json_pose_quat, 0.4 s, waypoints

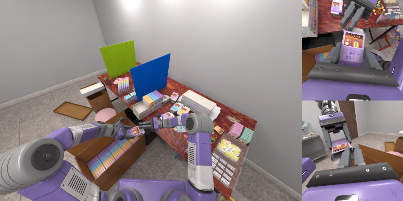R 447 87 250, -13 99 -1, 99 13 1, 14. L 391 146 251, 30 -64 -70, -90 -43 0, 63. Camera 52 2 894, 72 2 -70, 3 -100 0
{"right": {"position": [0.447, 0.087, 0.250], "rotation": [0.526, -0.466, -0.535, -0.469], "gripper": 0.014}, "left": {"position": [0.391, 0.146, 0.251], "rotation": [0.206, 0.781, -0.493, 0.324], "gripper": 0.063}}

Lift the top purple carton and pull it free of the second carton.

{"right": {"rotation": [0.527, -0.465, -0.536, -0.468], "gripper": 0.000}, "left": {"position": [0.391, 0.146, 0.252], "gripper": 0.057}}
